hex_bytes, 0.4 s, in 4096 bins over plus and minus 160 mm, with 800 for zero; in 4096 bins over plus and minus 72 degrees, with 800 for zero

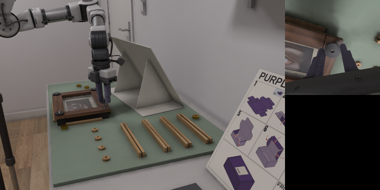R -160 366 1055, 0 100 0, 75 0 -67, 33. Base. Camera 456, -1 32 95, 100 4 0

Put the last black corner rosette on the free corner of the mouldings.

7FF7F38B6800800800FED800800800
